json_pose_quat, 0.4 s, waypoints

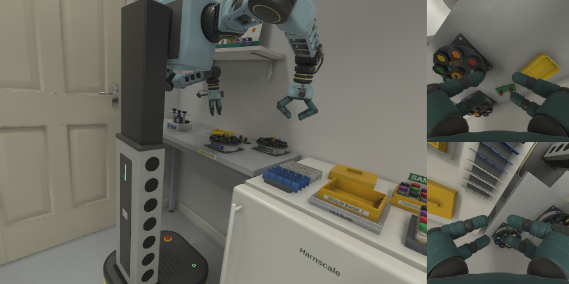R 270 -421 1048, 15 9 -98, -50 86 0, 24, tips 18 -20 109, 19 20 109, -19 20 109, -19 -20 109. L 318 22 989, 14 -12 -98, 63 78 0, 39, tips 19 27 111, 19 -28 112, -19 -27 112, -19 27 112. Base. Camera -475 -759 1130, 69 68 -25, 71 -69 11
{"right": {"position": [0.270, -0.421, 1.048], "rotation": [0.086, -0.259, 0.962, 0.023], "gripper": 0.024, "thumb": [0.018, -0.020, 0.109], "index": [0.019, 0.020, 0.109], "middle": [-0.019, 0.020, 0.109], "ring": [-0.019, -0.020, 0.109]}, "left": {"position": [0.318, 0.022, 0.989], "rotation": [0.089, 0.330, 0.939, -0.034], "gripper": 0.039, "thumb": [0.019, 0.027, 0.111], "index": [0.019, -0.028, 0.112], "middle": [-0.019, -0.027, 0.112], "ring": [-0.019, 0.027, 0.112]}, "base": [0.000, 0.000, 0.000]}

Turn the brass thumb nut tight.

{"right": {"rotation": [0.085, -0.259, 0.962, 0.022], "index": [0.019, 0.019, 0.109]}, "left": {"position": [0.332, 0.081, 0.983], "rotation": [0.121, 0.354, 0.926, -0.043], "gripper": 0.038, "thumb": [0.019, 0.028, 0.111], "middle": [-0.019, -0.029, 0.112], "ring": [-0.019, 0.028, 0.111]}, "base": [0.001, 0.000, 0.000]}
